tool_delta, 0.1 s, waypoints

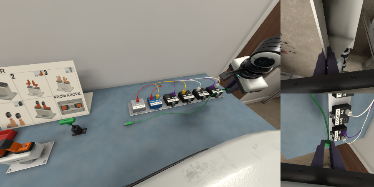R 444 319 340, 39 85 36, -5 -37 93, 15. L -560 524 -341, 53 85 -3, -37 27 89, 3. Base. Head -20 46. Camera 1333, 0 72 70, 100 0 0

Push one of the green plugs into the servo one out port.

R507501494501505509485 L499499499500500499498 B500500500 E501500
